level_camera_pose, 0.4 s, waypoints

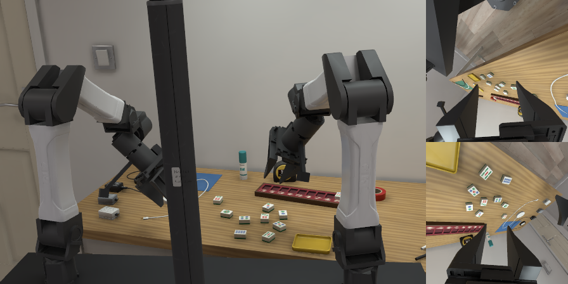R 123 481 1152, -43 77 48, -89 -44 -10, 41. L -155 520 1135, 66 75 -6, -46 46 76, 75. Camera 634, -2 31 95, 100 6 0
R531620538457577548411456490041 L461630534566575494454546576075

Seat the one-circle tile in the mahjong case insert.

R521626549450576542417473450041
